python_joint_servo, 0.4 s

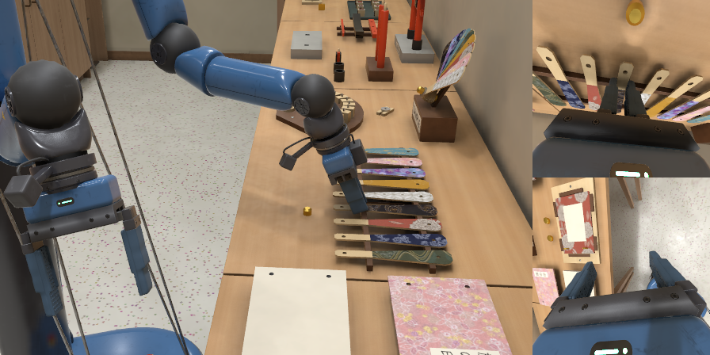R joints 43 -7 129 0 -98 -149, 355 -472 992, 31 -28 -91, -93 -31 -22, 94. L joints -22 16 76 -13 -71 34, 587 62 846, 39 7 -92, -17 99 0, 17. Torso joints 756. Base. Camera 679 -992 1435, -22 86 -46, 97 25 0
right.servo_j([0.755, -0.118, 2.256, 0.005, -1.704, -2.607])
right.gripper.move(0.094)
left.servo_j([-0.383, 0.272, 1.322, -0.223, -1.246, 0.588])
left.gripper.move(0.017)
torso.move(0.756)
base.move(0.000, 0.000, 0.000)

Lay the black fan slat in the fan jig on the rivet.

left.servo_j([-0.383, 0.269, 1.373, -0.220, -1.293, 0.577])
left.gripper.move(0.000)
